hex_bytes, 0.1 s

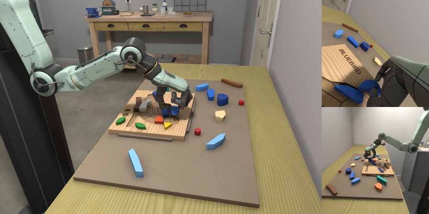R 36 436 804, 4 100 1, 100 -4 9, 12, tips 23 34 129, 24 76 131, 8 54 76, -14 51 67. Base. Camera 509, -2 47 88, 100 4 0

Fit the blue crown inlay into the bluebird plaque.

7B37F88087EE7F18BCFFF800800800800800800800800800800800800800800800
